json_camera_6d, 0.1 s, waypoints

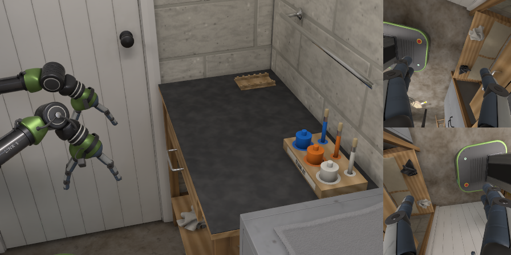R -290 152 1310, 4 85 52, -99 12 -10, 126, tips 0 -75 145, 12 74 146, -12 74 146. L -340 3 1556, 15 83 54, 92 -31 22, 126, tips 0 75 145, 12 -73 147, -12 -74 146. Base. Camera 1649, -5 -85 -53
{"right": {"position": [-0.290, 0.152, 1.310], "rotation": [0.149, 0.514, -0.845, -0.988, 0.115, -0.105], "gripper": 0.126, "thumb": [0.000, -0.075, 0.145], "index": [0.012, 0.074, 0.146], "middle": [-0.012, 0.074, 0.146]}, "left": {"position": [-0.340, 0.003, 1.556], "rotation": [-0.350, -0.467, 0.812, 0.925, -0.312, 0.219], "gripper": 0.126, "thumb": [0.000, 0.075, 0.145], "index": [0.012, -0.073, 0.147], "middle": [-0.012, -0.074, 0.146]}, "base": [0.000, 0.000, 0.000]}

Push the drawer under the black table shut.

{"done": true}
